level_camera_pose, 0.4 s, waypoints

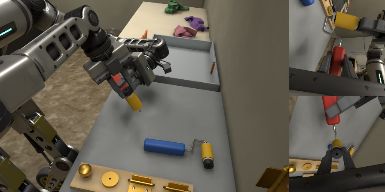R -26 366 507, 49 87 3, 73 -43 53, 27. L -39 424 592, -56 33 -76, -48 -87 -3, 28. Base. Camera 1395, 4 60 80, 100 -7 0
R494591377549587503573457553027 L490606398444533424452413497028 B500500500

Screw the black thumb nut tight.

R494591377549587503583455466017 L490606398445533424452412497000
